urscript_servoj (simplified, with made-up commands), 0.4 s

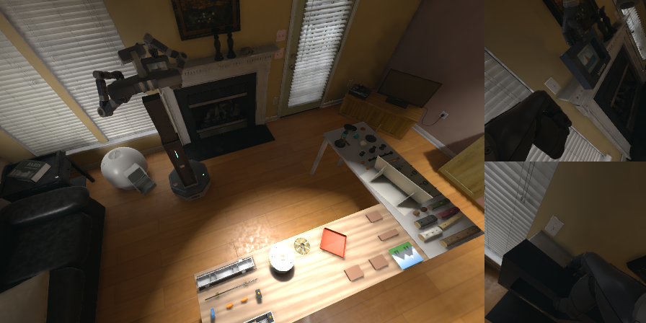R joints 24 104 -50 85 66 -111 51, 522 -100 711, 0 0 -100, 100 0 0, 48, tips 16 17 124, 21 78 125, 4 81 125, -12 77 121, -28 77 109. L joints 64 60 -33 120 87 -93 -3, 420 220 620, 28 -24 -93, -71 60 -37, 0, tips 21 -44 80, 17 -47 124, 6 -43 74, -10 -40 66, -22 -38 60. Torso joints 829. Base. Camera -1597 -180 1587, 57 -20 -79, -38 -92 -3
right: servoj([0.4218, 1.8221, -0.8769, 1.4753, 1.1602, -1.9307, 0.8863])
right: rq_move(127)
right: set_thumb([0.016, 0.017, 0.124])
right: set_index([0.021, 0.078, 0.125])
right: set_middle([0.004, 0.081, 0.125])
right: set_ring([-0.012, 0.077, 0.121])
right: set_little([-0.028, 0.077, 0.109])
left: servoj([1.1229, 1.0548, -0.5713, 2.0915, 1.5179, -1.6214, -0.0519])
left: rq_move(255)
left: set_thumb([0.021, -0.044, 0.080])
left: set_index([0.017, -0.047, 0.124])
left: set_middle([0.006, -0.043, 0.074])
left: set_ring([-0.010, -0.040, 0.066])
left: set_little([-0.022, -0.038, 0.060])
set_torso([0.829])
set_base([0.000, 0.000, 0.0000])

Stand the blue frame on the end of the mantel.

right: servoj([0.4232, 1.8263, -0.8730, 1.4766, 1.1621, -1.9345, 0.8865])
right: rq_move(167)
right: set_thumb([0.017, 0.058, 0.109])
right: set_index([0.020, 0.055, 0.120])
right: set_middle([0.006, 0.067, 0.121])
right: set_ring([-0.011, 0.071, 0.120])
right: set_little([-0.028, 0.076, 0.109])
left: servoj([1.1240, 1.0548, -0.5701, 2.0963, 1.5189, -1.6220, -0.0487])
left: set_index([0.017, -0.048, 0.125])
left: set_middle([0.006, -0.044, 0.075])
set_base([0.049, 0.022, -0.0482])
